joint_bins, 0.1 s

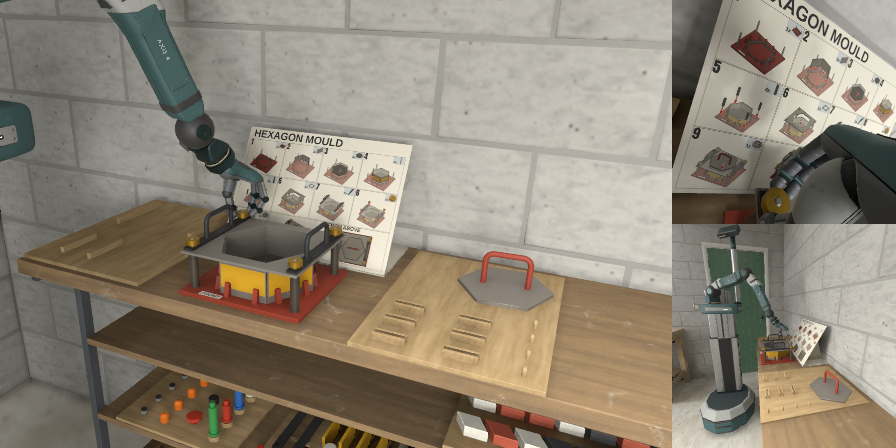R joints -69 62 94 -14 14, 261 586 118, -12 8 -99, 53 85 1, 23, tips 14 26 124, 21 63 126, 3 65 125. Torso joints 868. Base. Camera 987 -431 553, -41 84 -35, 90 45 3

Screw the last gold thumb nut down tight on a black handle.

128 128 128 128 128 94 129 127 128 128 131 128 128 129 128 128 128 128 128
